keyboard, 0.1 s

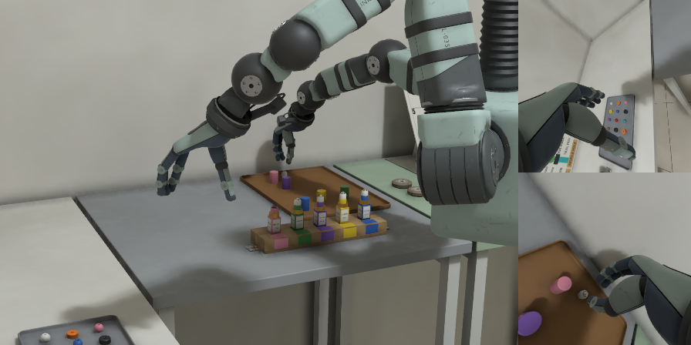R 66 586 2083, 0 100 0, -51 0 86, 24, tips 13 21 104, 20 57 105, 5 58 105, -8 34 55. L -86 391 1210, 0 100 0, 92 0 -38, 81, tips 13 10 103, 18 -89 104, 3 -89 105, -11 -90 102. Base. Camera 1444, 0 29 96, 100 0 0

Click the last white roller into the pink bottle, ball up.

R> f3 x1
